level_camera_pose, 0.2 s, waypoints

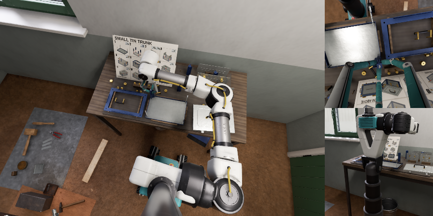R -75 932 480, -4 100 -5, -64 1 77, 14, tips 0 -13 199, 13 7 199, -11 7 199. Base. Camera 1050, 0 93 36, 100 0 0
R481733370496600495436501577014t500500500i500500500m500500500 B500500500

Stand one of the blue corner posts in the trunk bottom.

R481734370495600496436500577000t501507498i492492496m504497499
